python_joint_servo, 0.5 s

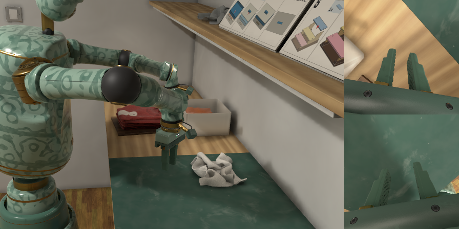R joints 118 46 -124 109 -107 79 -104, 476 -241 123, 0 0 -100, -65 -76 0, 37. L joints 87 28 -81 92 97 -103 38, 575 117 133, 26 -1 -97, -81 -54 -21, 20. Torso joints 272. Base. Camera 274 -1309 693, 18 92 -35, 98 -17 5
right.servo_j([2.053, 0.806, -2.161, 1.901, -1.868, 1.371, -1.815])
right.gripper.move(0.037)
left.servo_j([1.516, 0.492, -1.421, 1.612, 1.700, -1.792, 0.666])
left.gripper.move(0.020)
torso.move(0.272)
base.move(0.000, 0.000, 0.000)

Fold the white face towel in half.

right.servo_j([1.997, 0.738, -2.132, 1.742, -1.830, 1.356, -1.844])
left.servo_j([1.480, 0.370, -1.487, 1.626, 1.493, -1.753, 1.124])
